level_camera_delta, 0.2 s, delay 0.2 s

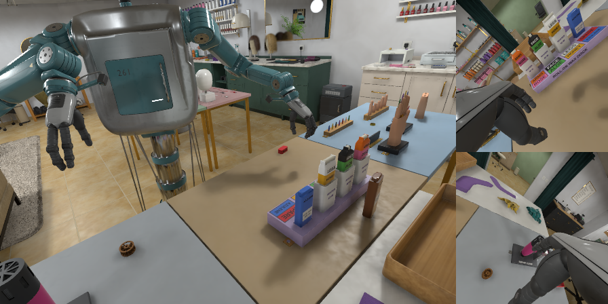R -382 215 500, 0 100 0, 12 0 -99, 96, tips 15 -12 123, 21 106 124, 4 106 125. L 259 390 884, 0 100 0, -67 0 75, 44, tips 15 -17 125, 21 -76 125, 4 -76 125. Base. Camera 1316, -5 45 89, 99 10 0

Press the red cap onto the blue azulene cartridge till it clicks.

R500500500 L457540575500497500499t500500499i499500500m500500500 B500500500
